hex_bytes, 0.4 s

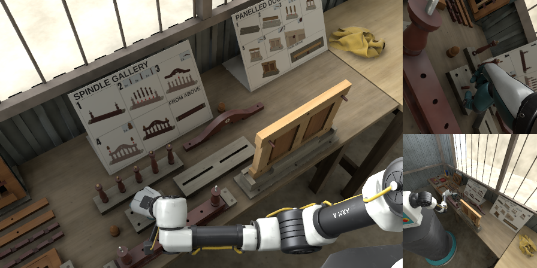R -155 1011 426, 11 97 24, -90 0 43, 12, tips 18 28 106, 18 67 108, 6 43 75, -10 40 66, -22 39 59. Base. Camera 1051, 0 82 58, 100 0 0

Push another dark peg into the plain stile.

8137FC84F800800800DFE800800800800800800800800800800800800800800800800800800
